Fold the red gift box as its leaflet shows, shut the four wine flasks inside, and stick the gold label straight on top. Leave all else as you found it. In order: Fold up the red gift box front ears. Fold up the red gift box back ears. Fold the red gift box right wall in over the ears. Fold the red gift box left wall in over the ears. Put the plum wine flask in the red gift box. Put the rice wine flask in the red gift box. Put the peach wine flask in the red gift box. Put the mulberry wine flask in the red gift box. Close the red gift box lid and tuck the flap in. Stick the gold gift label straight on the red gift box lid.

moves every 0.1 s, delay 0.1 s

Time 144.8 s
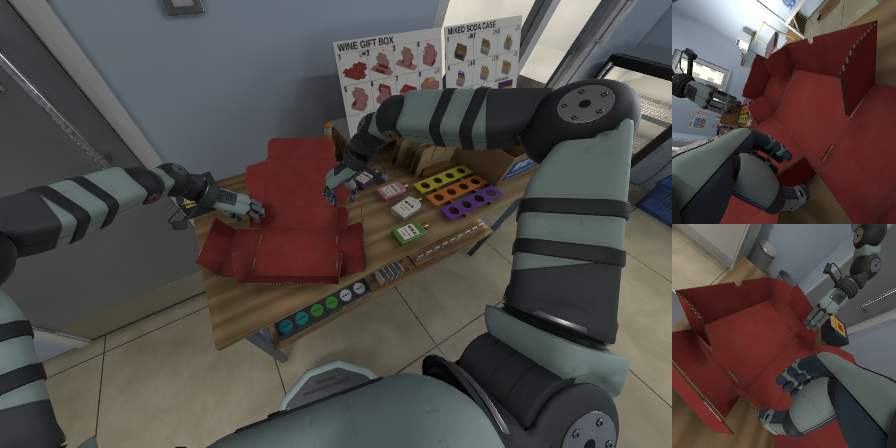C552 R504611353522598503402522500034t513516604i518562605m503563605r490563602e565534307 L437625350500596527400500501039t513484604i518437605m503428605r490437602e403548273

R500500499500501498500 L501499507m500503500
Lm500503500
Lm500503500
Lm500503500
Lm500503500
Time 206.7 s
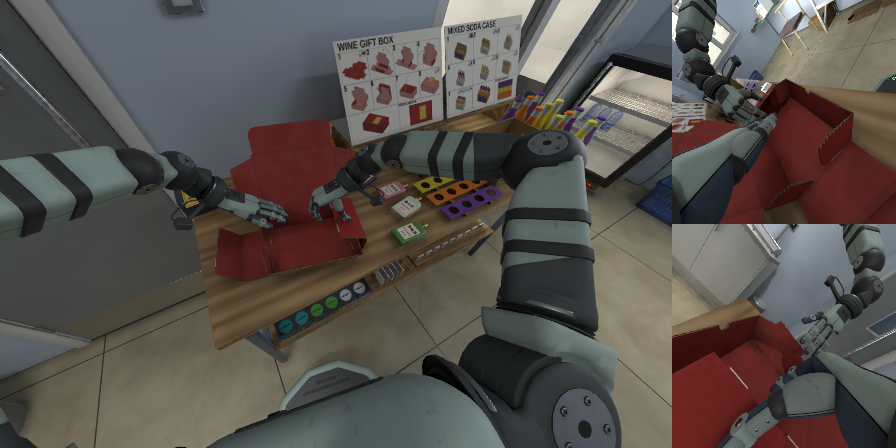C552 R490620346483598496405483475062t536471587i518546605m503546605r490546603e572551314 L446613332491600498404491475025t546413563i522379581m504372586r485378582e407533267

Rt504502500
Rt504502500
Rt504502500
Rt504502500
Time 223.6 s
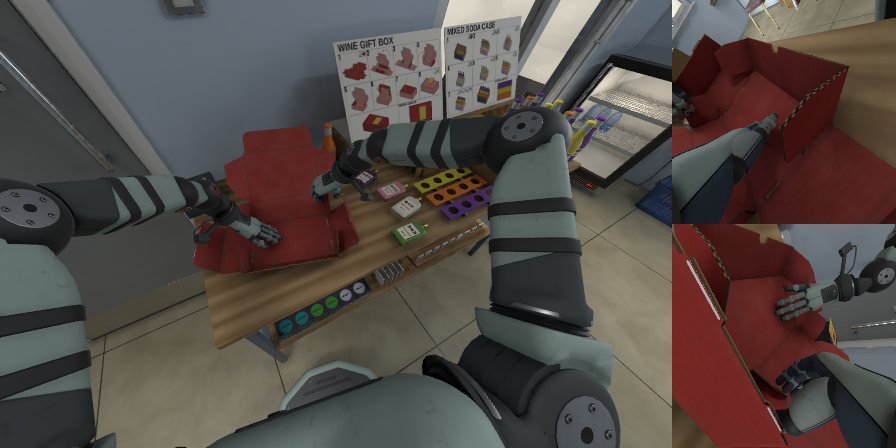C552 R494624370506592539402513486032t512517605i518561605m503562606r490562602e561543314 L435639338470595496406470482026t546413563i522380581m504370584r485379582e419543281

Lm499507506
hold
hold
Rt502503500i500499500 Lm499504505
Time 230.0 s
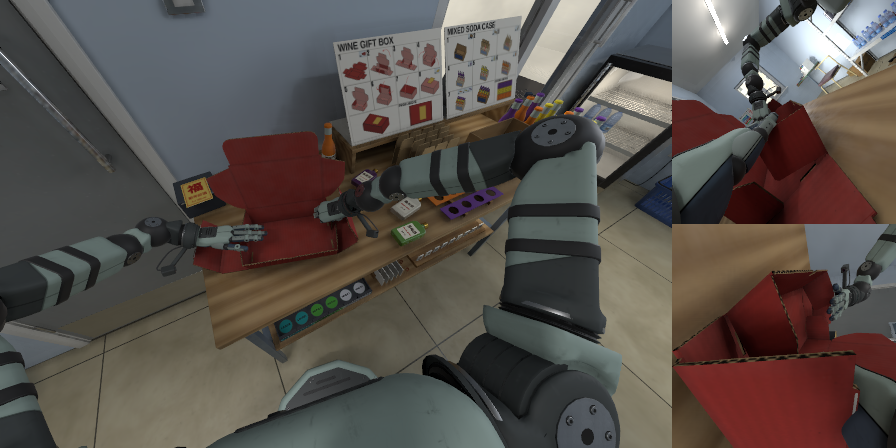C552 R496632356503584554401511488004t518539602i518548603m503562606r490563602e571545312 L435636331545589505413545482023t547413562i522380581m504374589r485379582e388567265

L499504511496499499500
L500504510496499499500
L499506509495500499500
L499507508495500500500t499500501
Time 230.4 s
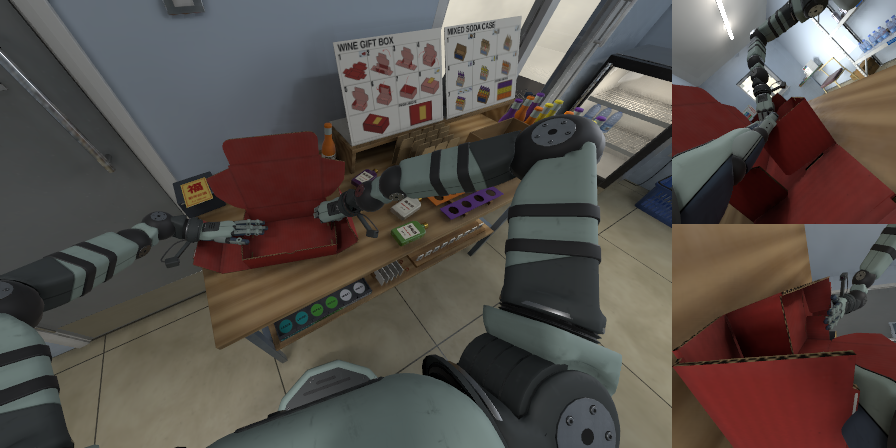C552 R496632356503584554401511488004t518539602i518548603m503562606r490562602e571545312 L434638335547588500414546478023t547413562i522380581m504374589r485379582e390573269

L500506505495500500500
L501505502496500499500
hold
L501502499499500500500t500501501
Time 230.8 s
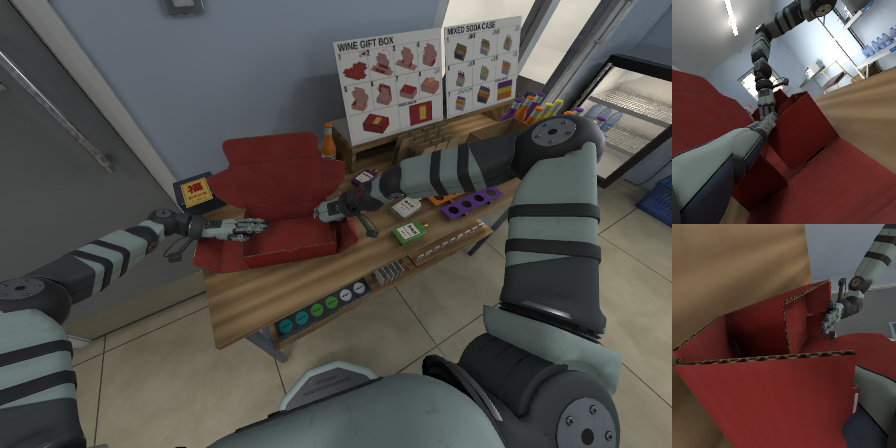C552 R496632356503584554401511488004t518539602i518548603m503562606r490562602e571545312 L434640337548588494414545476023t547412562i522380581m504374589r485379582e393578272

hold
Lt500501501
Lm500501500
L501503499497500500500t499501502m500497496
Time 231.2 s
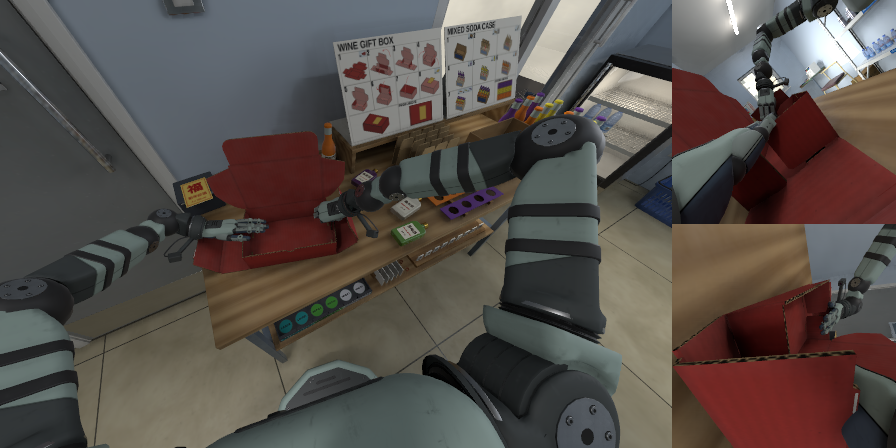C552 R496632356503584554401511488004t518539602i518548603m503562606r490562602e571545312 L434640337548588493414545475023t546412562i522380581m504374589r485379582e393578272

L501505498495500499500
L501506498493500499500
L501507498493500499500m500497496
hold
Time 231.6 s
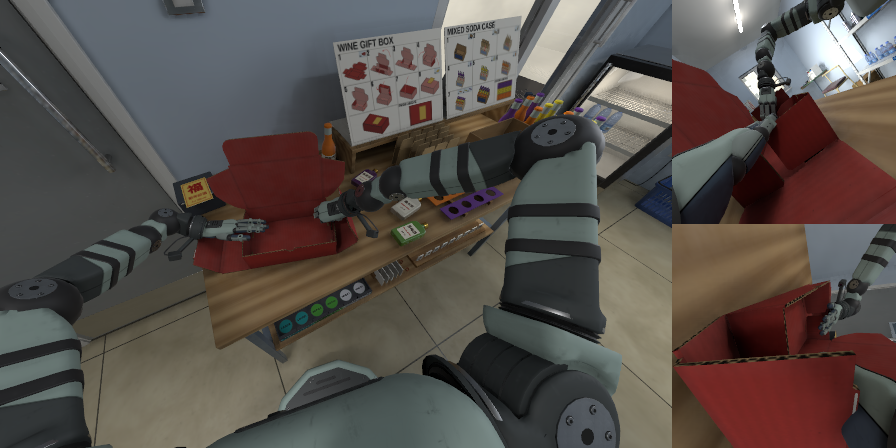C552 R496632357503584555401511488004t518539602i518548603m503562606r490562602e571545313 L434640337549586487415545472024t545413563i522380581m504374589r486378581e394580273

L501507498t501500501m500501500
Lm500497497
Lt500500501
Rt504505498i500494497 L501507498t501501501m500496495r498502503
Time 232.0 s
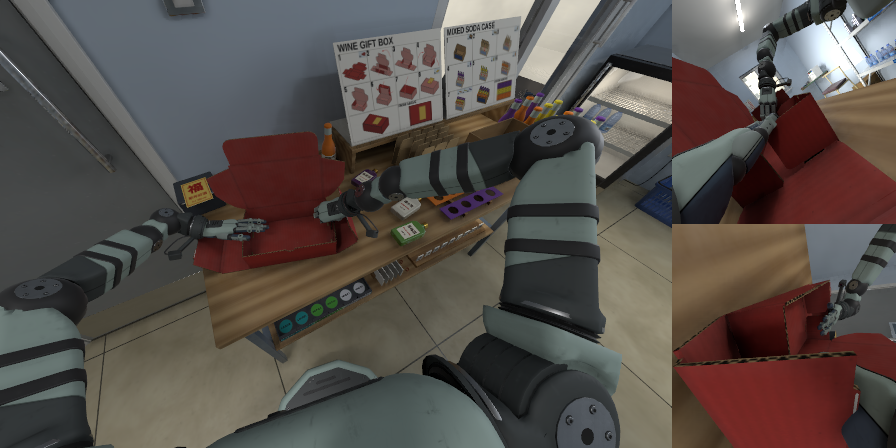C552 R496632357503584555401511489004t518539602i518549603m503562606r490563602e571545313 L433640337550586487415545472023t547413563i522380581m504374590r486377580e395581274

Rt505476502i499509499 Lm500500499r498503503
Rt509475501i498509499 Lr498503504
Rt507475500i497509498 Lm500501500r497503504
Rt498492500i499510499 Lm500496495r497503504
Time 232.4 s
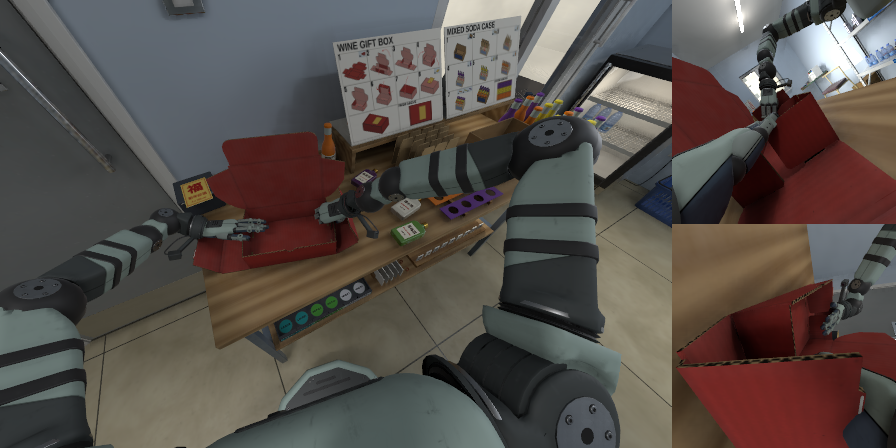C552 R497633357504584554401511489027t525520604i516556602m503562606r490562602e570546313 L433640337550586487415545472023t547413563i522380581m504375591r486377581e395581273

Rt492504501i501506501 Lr497502502
Rt488510501i502502502 Lt499500500r498503503
Rt494509501i502499502 Lm500497496
Ri501498502 Lm500501500
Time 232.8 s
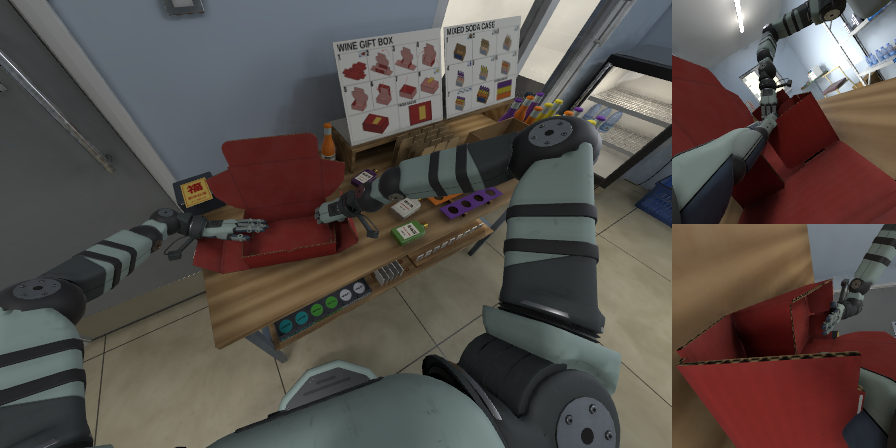C552 R497633357504584554401512489028t517521605i517563603m503562606r490562602e570546313 L433640337550586487415545472024t547413562i522380581m504374589r485378582e395581273

Rt501502500i500498502 Lt499500501m500498497r498503503
Lm500497496
hold
hold
Lt500500501r499501501
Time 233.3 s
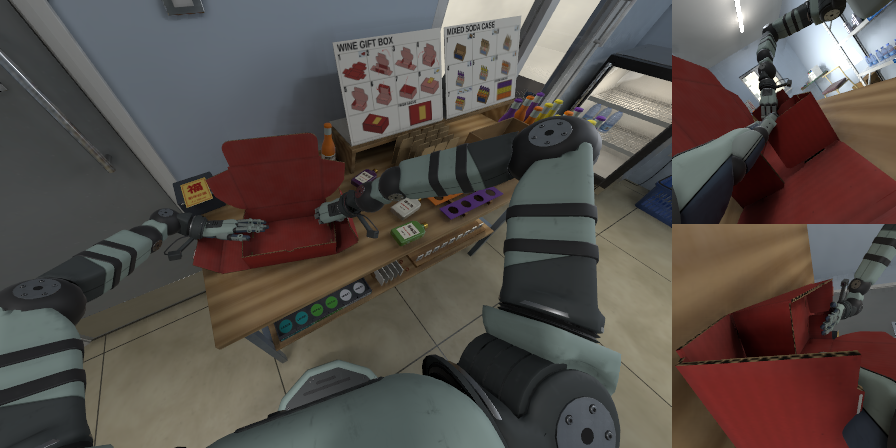C552 R497633357504584554401511489024t517525605i517560605m503562606r490563602e570546313 L433640337550586487415545472023t547413562i522380581m504374589r485380583e395581273

R500499500
R499492498498500499500 L501507498
R497482496495500499500 L501507499498500501500t500501501
R496469494491499499500 Lt499500501
R496460493488499500500 L500507498t498500501
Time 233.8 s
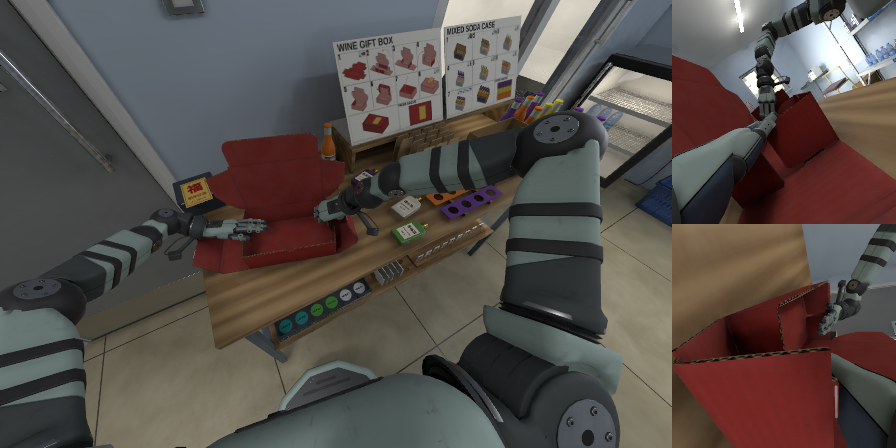C552 R496630356504586551401512488024t517525605i517560605m503562606r490562602e570543312 L433640337549586487415545473024t548413562i522380581m504374589r485379582e395581273

R498459494486498503500 Lt499500502
R501465497486497506500
R504472500486496509500 Lt499501502
R505477501486495511500
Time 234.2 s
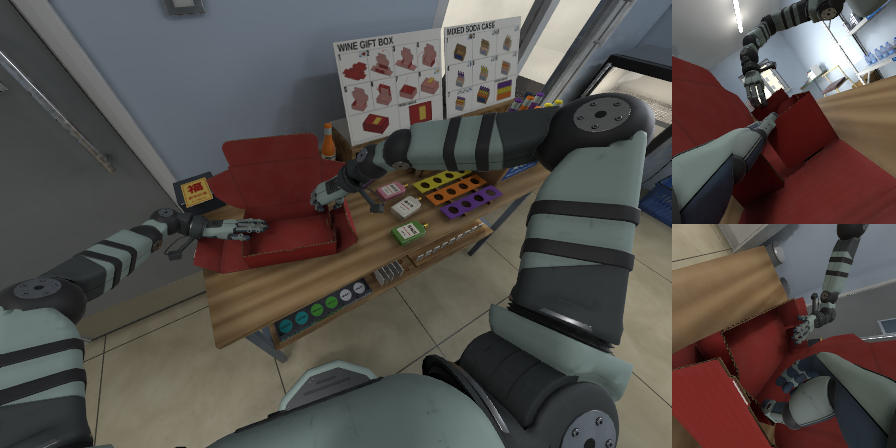C552 R495614353499594535402505483024t517525605i517560605m503562606r490562602e573537307 L433640337549586488415545473023t547413562i522380581m504374589r485379582e395581273

R506483502486496512500
R506487503486497513500 Lt500501501m500501500r499502503
R507491503487497513500 Lt501501501m500497496
R507493503488497513500 Lt501501501r498502502
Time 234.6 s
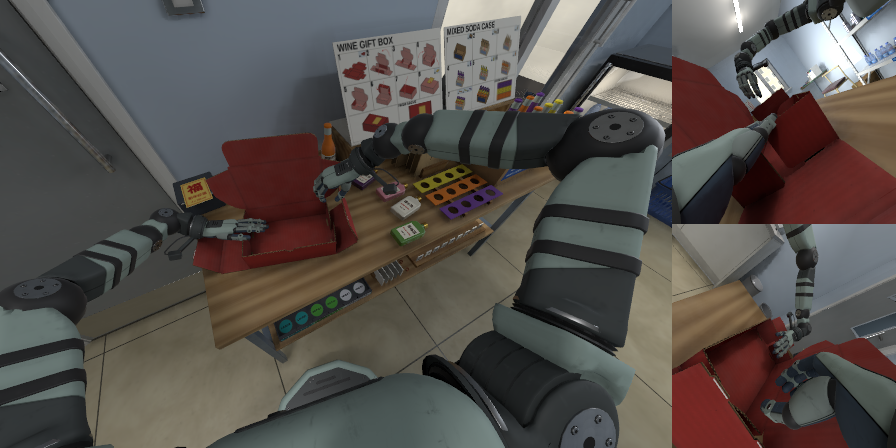C552 R497606353481597515404484479024t517525605i517560605m503562606r490562602e579542307 L433640337549586488415545473023t545412563i522380581m504374590r485378582e395581273

R505495502491498510500 Lt500500501r498501502
R503497501493499507500 Lm500497496
Lt500501501
R500500500 Lm500501500r498501501
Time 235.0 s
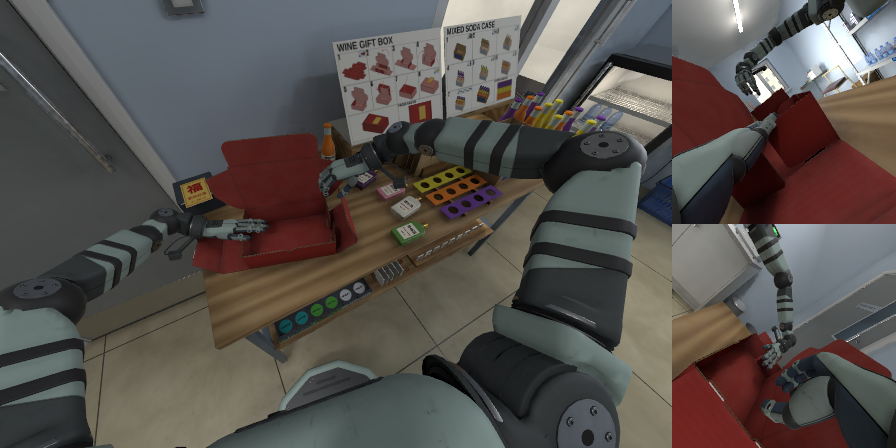C552 R499604353466594501408467480024t517525605i517560605m503562606r490562602e583549308 L433640337549586488415545473023t546413563i522380581m504374589r485378581e394581273

Lm500497497
Lt500500501
Lt502501501m500496495r498502502
Lt501501501m500500499r498503503
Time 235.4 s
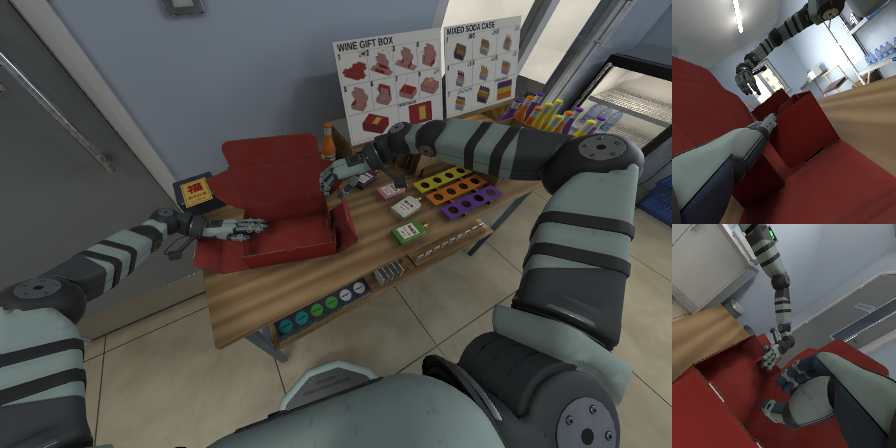C552 R499604353465594500408466480024t517525605i517560605m503562606r490562602e583549308 L433640337549586488415545473024t546413562i522380581m504373588r485377580e395581273

R499500500 Lr498503504
R498500500 Lm500501500
Lt500501501m500496495
Lt501501501r498502503
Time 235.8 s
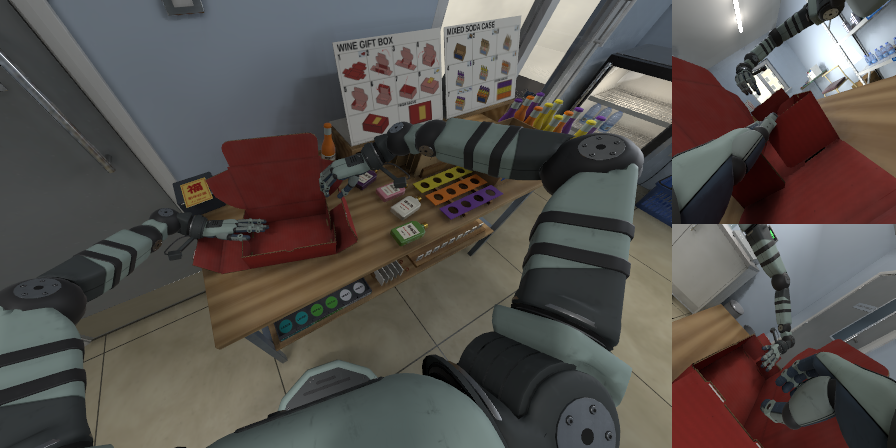C552 R499604353465594500408466480024t517525605i517560605m503562606r490562602e583549309 L433640337549586488415545473023t546413562i522380581m504375591r485377581e395581273

Lt502501501
Lm500497496r499503503
Rt496493500m500499500r500499500
Rt496489500i500504501m500502500r500502500 Lt498500501m500501500r499502501
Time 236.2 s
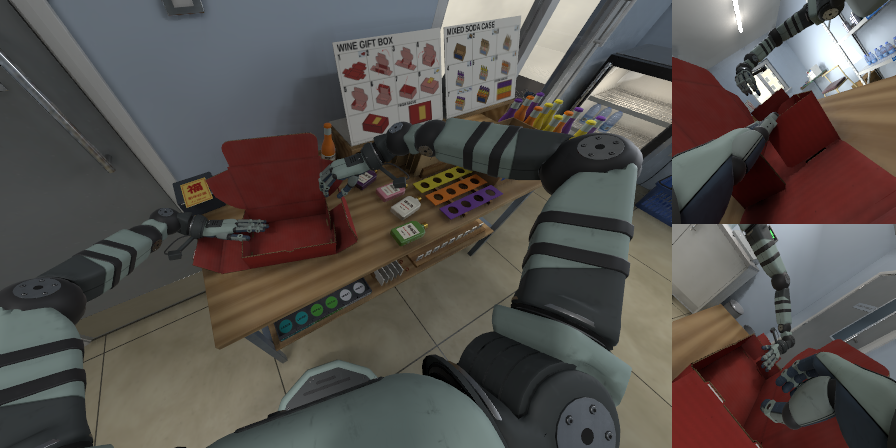C552 R498604354465594500408466480024t517525605i517560605m503562606r490562602e583549309 L433640337549586488415545473024t548413562i522380581m504374589r485379583e394581273

Rt497487500i500507501m500506500r500506500 Lm500497497
Rt499488500i500510500m500509500r500509500
Rt499488500i500511500m500511500r500511500 Lt498500501r499500498
Rt500488500i500511500m500511500r500511500 Lm500500499r499500498
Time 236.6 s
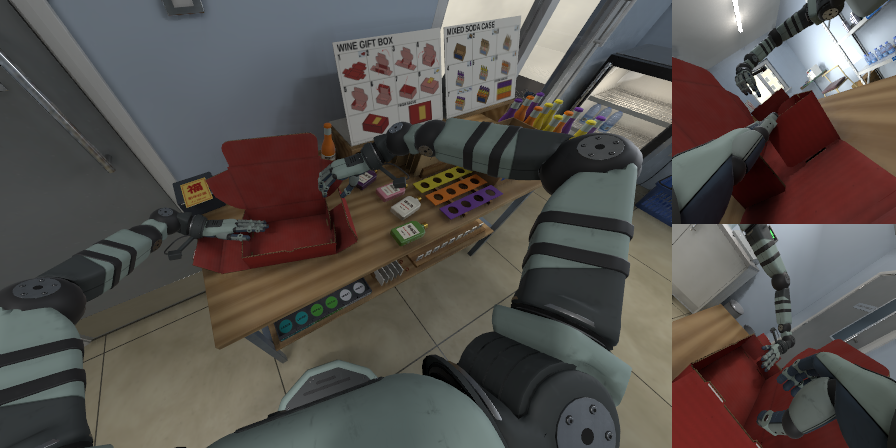C552 R498604354465594500408466480042t513512605i517567606m503567606r490567602e583549309 L433640337549586488415545473024t547413562i522380581m504373588r485381585e394581273

Rt500488500i500511500m500512500r500511500 Lt498500501m500500499r499500497
Rt500488500i500510500m500511500r500509500 Lt498500501r499499497
Rt500489499i500511499m500511500r500509500 Lt498500501m500501500r499499497
Rt500489497i500510497m500511498r500512498 L501507497498500500500t498500501m500497496r499499497
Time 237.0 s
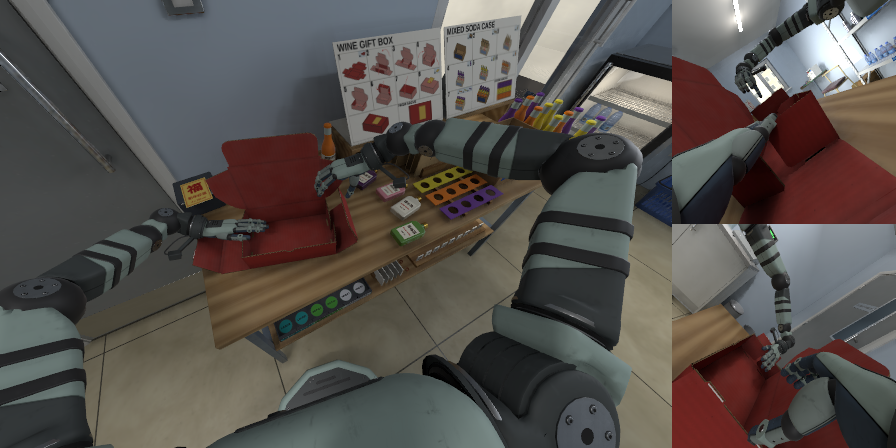C552 R498604353465594500408466480068t513499605i517579606m503579606r490580602e583549309 L433640337549586488415544473023t546413562i522380581m504374590r485380584e395581273

Rt500489495i500506497m500510496r500512497 Lr498498496
Rt500488494i500510495m500508496r500512495 Lr499500500
Rt501489493i500513493m500509495r500511494
Rt499489493i500516490m501510494r500511492 Lr499502503
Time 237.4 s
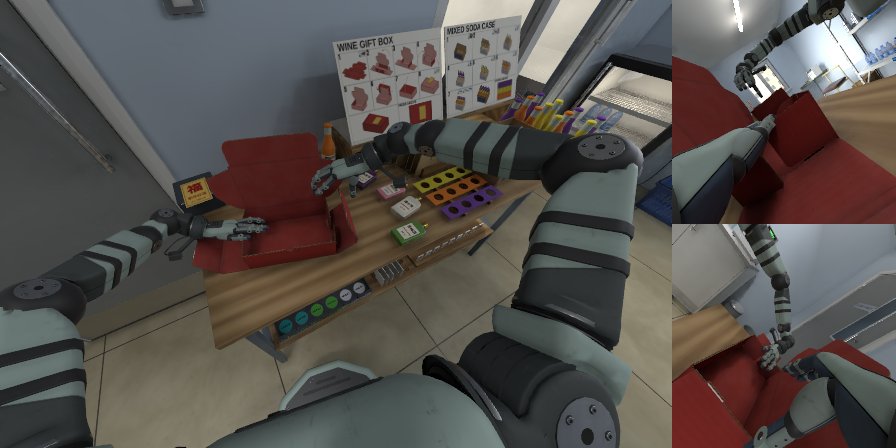C552 R499604353465594500408466480081t513484600i517589604m503594603r490595599e583549308 L433641337549586488415545473022t543412562i522380581m504374589r485377578e395581273

Rt500490492i500515490m501511492r500511491 Lt501501502r499502503
Rt500492493i500511491 Lr499502503
Rt500495495i500505495m500507494r500506495 Lr499502503
Ri501504496m500505496r500503498 Lt502502501m500501500r499502503
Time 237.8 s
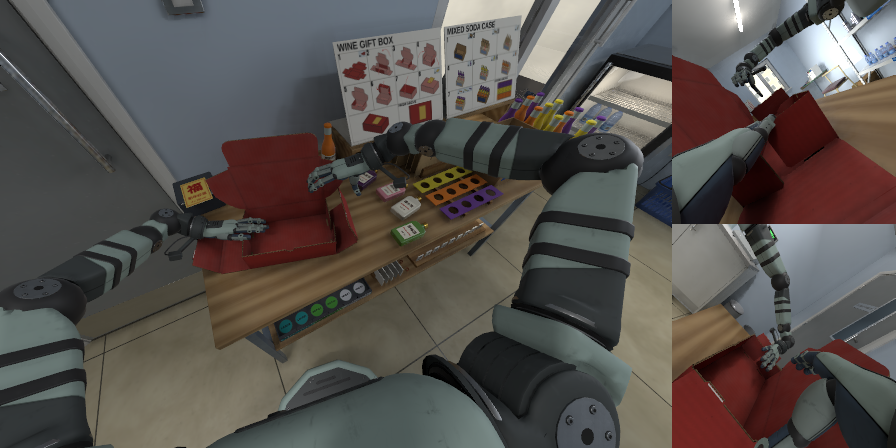C552 R499604353465594500408466480081t513471591i517606594m504605595r490608590e583549308 L433641337549586488415545473022t544412562i522380581m504374589r485378579e395581273

Lm500497496
R500501500500500501500 Lm500497496r499502503
R501503500499500503500i500501499 Lr499500501
R503507500497500505500 Lt503502502r499501501
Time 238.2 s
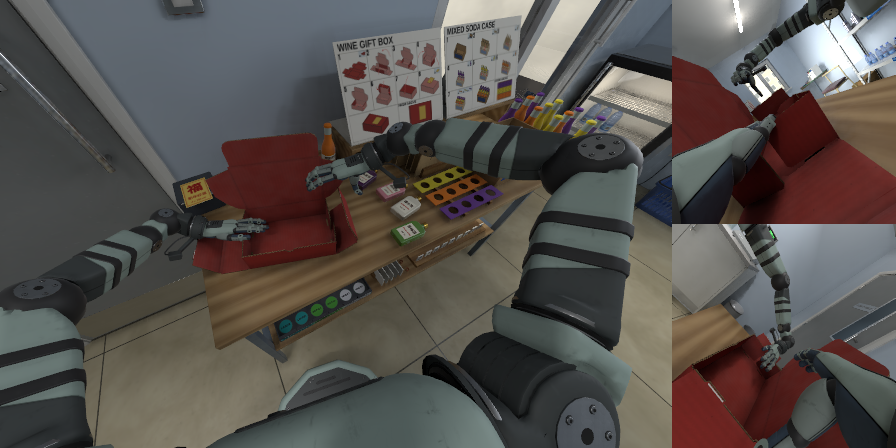C552 R499604353465594500408466480081t513469589i518610590m504610591r489611588e583549308 L433641337549586488415545473023t544412562i522380581m504374590r485378581e395581273

R505512501495499509500 Lr499502503
R506516502494499513500 Lt502502502
R507519502493499515500 Lt500501502r500503503
R506520502494500515500 L502507497498500500500
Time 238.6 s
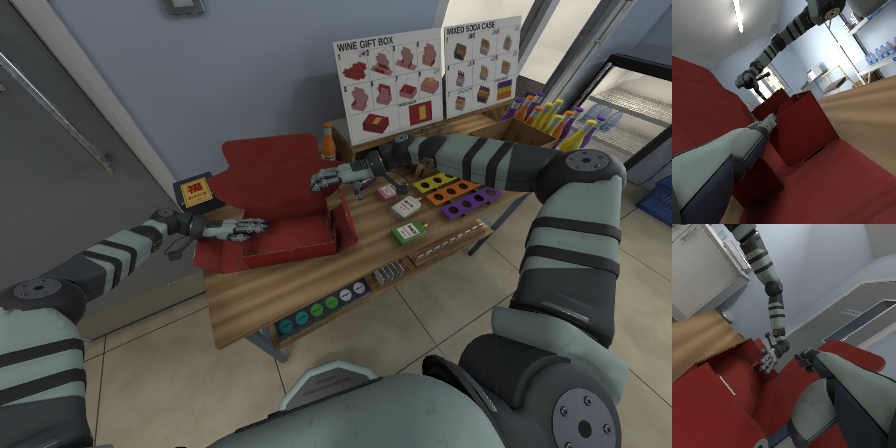C552 R500608354454588494413453482081t513469589i518610590m504610591r489611588e586557310 L433640337549586488415545473023t545413562i522380581m504374589r485378581e395581273

R503523501495500515500 L502507497498499499500t499501501r499502502
R501525500496500515500 Lt498501501
R499525499496500514500 L501507498498500499500r499501502
R496519499497500511500 Lt503502501
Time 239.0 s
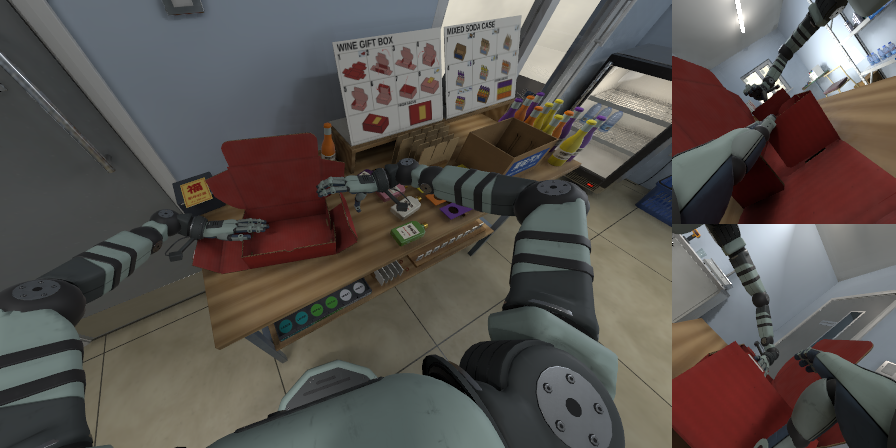C552 R501617354436576488426435486081t513469589i518610590m504610591r489611588e588573311 L434640337550586488416546472023t543412562i522380581m504374589r485379582e394581273

R489509498 L501507497498500499500t499500502
R484499497500500502500 L501507497t503501501
R483491496500500502500 Lt498500501
R484489495499500504500 L501507497497499499500t500500501
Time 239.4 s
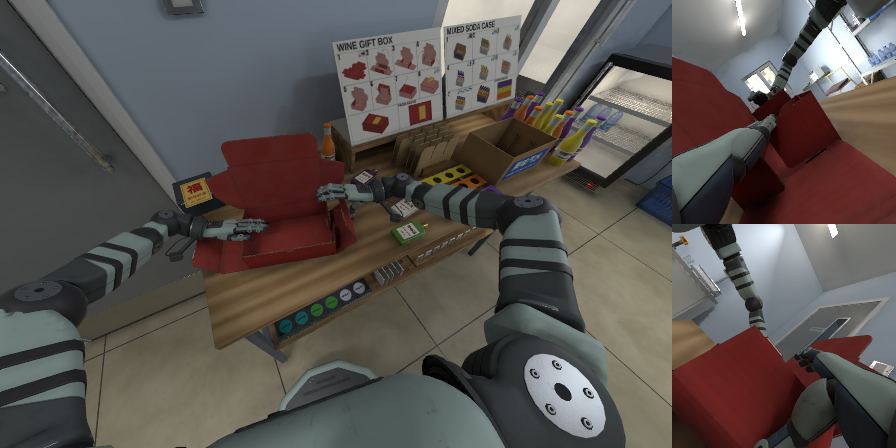C552 R497621353428568486433427487081t513469589i518610590m504610591r489611588e585580312 L434640337551585489416547473023t544413563i522380581m504374589r486379583e394582273

R484489496499500505500
R485491496499500505500 L501507498m500501500r498501501
R486492496499500505500 Lt498500501m500497496
R488494497499500505500 Lm500497496
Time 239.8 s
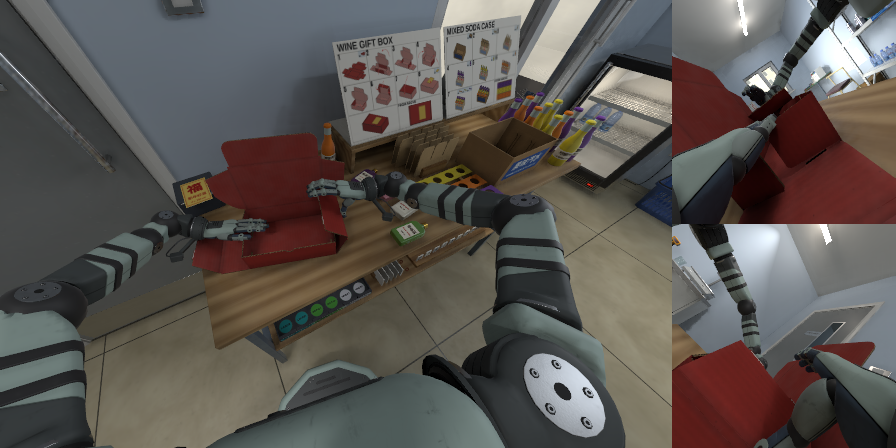C552 R491617352425564486437423488081t513469589i518610590m504610591r489611588e584581313 L434640337552585489417548472023t544412563i522380581m504374590r485379583e394583273

R490496498499500504500e496509501
R493498499e498508500 Lr499501501
Re498505500
R498500499500500501500t501499500 Lt499500500
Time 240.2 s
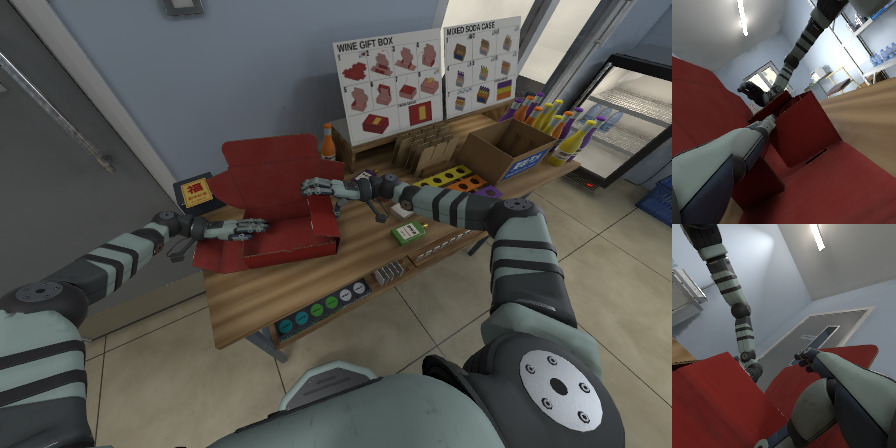C552 R488615351421560485441420489081t513469589i518610590m504610591r489611588e582584313 L434641337552585489417548472023t543412563i522380581m504374589r485378582e394583273

hold
hold
Rt503502504i501494506m500494507r499494507
Rt506505506m499491507r499489508
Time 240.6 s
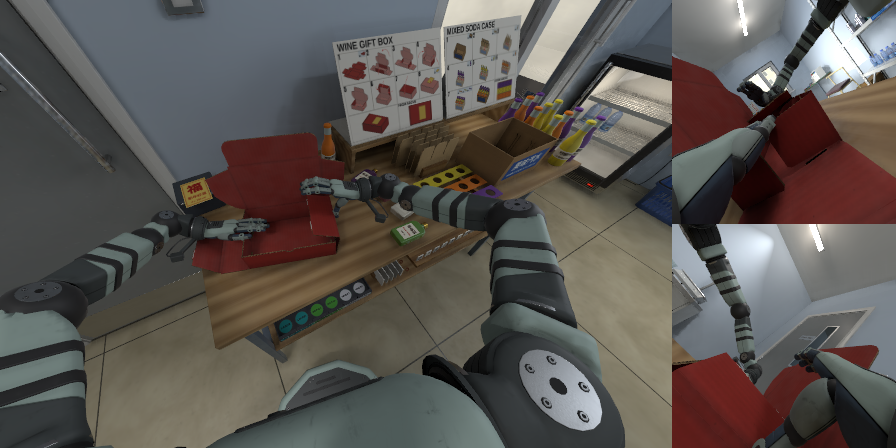C552 R487615351421559485442420489081t513468589i518610590m504610591r489611588e582584313 L434640337552585489417548472022t542412562i522380581m504374589r485378581e394583273

Rt506506506i501483509m499486507r499482509
Rt506508505i501482508m499485506r499481508 Lt500500501
Rt506506504i503488506m498490506r496482506
Rt506505503i502492505m498492506r497484504 Lr500502502
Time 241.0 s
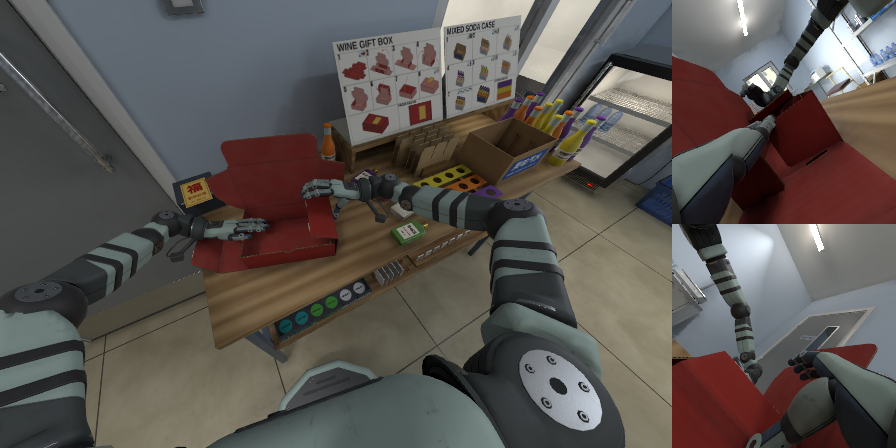C552 R487615351421560485441420489081t519472594i519595599m503597599r488594598e582584313 L434640337552585489417548472022t542412562i522380581m504374589r485378581e394583273

Rt505504502i501492504m499490505r499485503
Rt505502501i500488504m500487504r501486503
Rt505500499i499486503m501486503r501487502 Lm500501500r499502502
Rt505496497i499486502m501486502r501486501 Lm500497496r499502503
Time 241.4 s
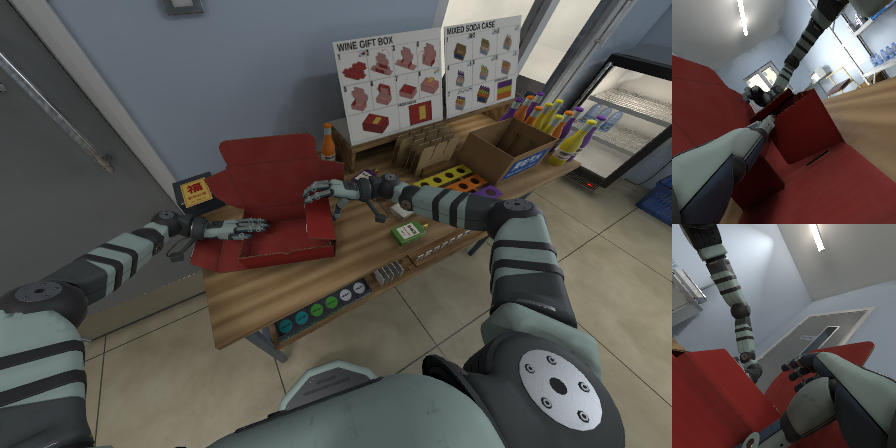C552 R487615351421560485441420489081t524476596i521584605m501584606r486574603e582584313 L434640337552585489417548472022t542411562i522380581m504374589r486379582e394583272

Rt504496497i499486502m501486502r502486500
Rt504496496i499487501m501486500r502486499
Rt498499499i499487500m501485499r502486498 Lt500501500m500497496r499502502
Rt495501501i498486499m501485498r502489498 Lr498501501
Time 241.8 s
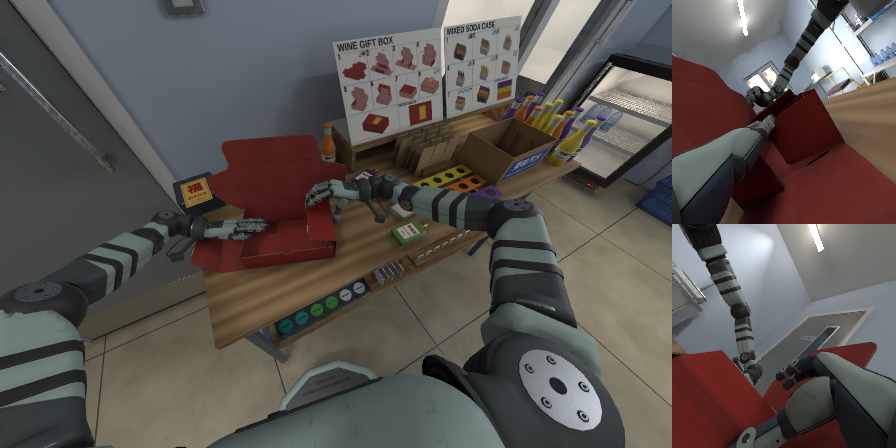C552 R487615351421559485442420489081t530472593i520567608m502567609r488557604e582584313 L434640337552585489417548472022t542411562i522380581m504374589r486379582e394583273

R499501497500502500500t495502503i499487499m500486498 Lm500501500
R497503493500504500500i499487498m500488498 Lt502501501m500497497
R496504493501504496500t499501501r500499500
R494505496502502490500t499502501 Lt503501501m500496495
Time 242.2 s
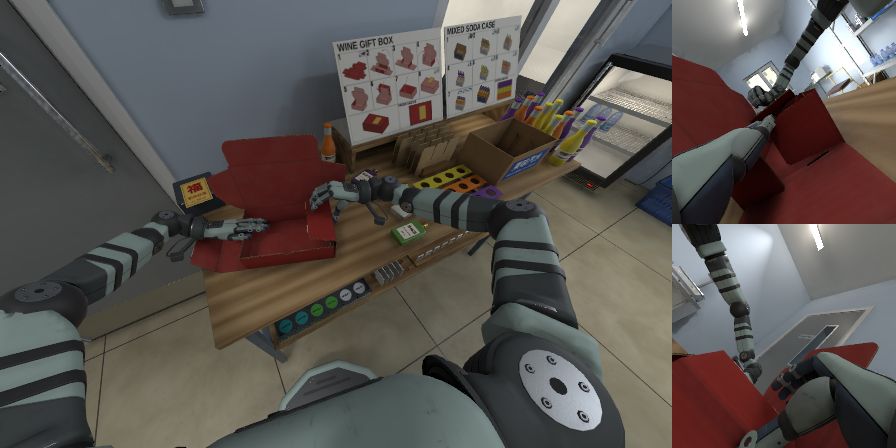C552 R487615350421559487441420490065t525472594i518550607m503549606r490547602e584584312 L434640337552585489417548472022t542412562i522380581m504375591r485378582e394583272

R492508498502500485500t499502501 Lt501501501m500500499
R491510498502500483500t504502501 L500507497498500499500t500501501
R493508498502500488500t505501500 Lm500501500
R496504499501500494500t505500499 Lt501501501m500496495
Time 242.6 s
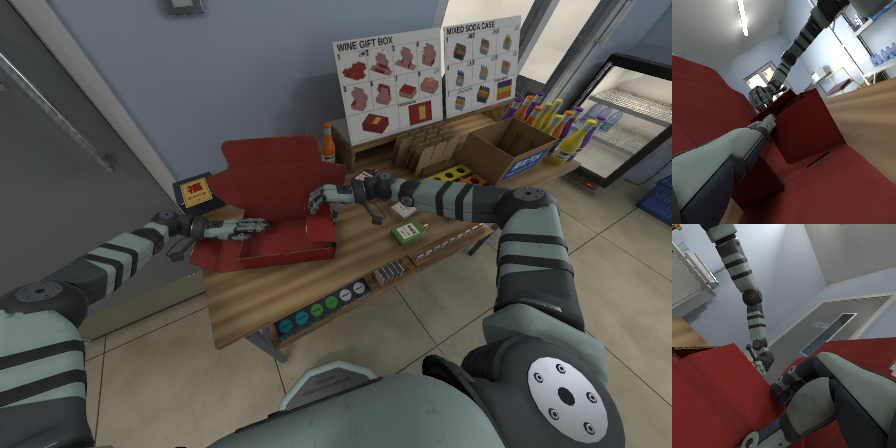C552 R485618349431571490430430490060t524474595i518546605m503546605r490546602e582576314 L434640337552585489417548472023t543412562i522380581m504374589r485378582e394583273

Rt505501499
Rt505501500 Lt503502501
Rt505502501 Lt501501502m500497496
R497504499501500494500t505503501 Lt503502501m500501500r500502502
